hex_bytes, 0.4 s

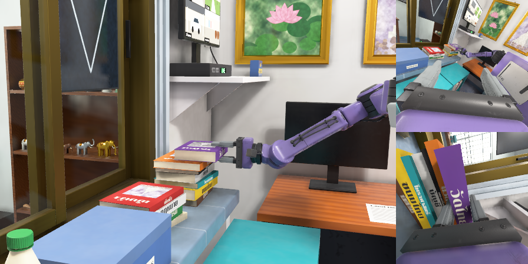R 60 252 1331, -96 1 26, -1 -100 0, 38. L 281 34 483, -25 7 97, 94 -21 26, 94. Camera 410, 0 14 99, 100 -1 0

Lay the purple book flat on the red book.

B708928537D97BB7FDB58800800800800800800000
